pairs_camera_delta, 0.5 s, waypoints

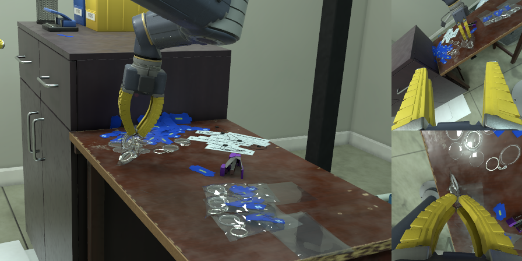R -140 7 1276, -19 95 25, 96 12 26, 2. L -438 -140 1213, 82 40 42, 11 60 -79, 110. Camera 450, 5 -96 -28

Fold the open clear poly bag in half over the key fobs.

R: position x=+0 y=+0 z=+0 grip=+3
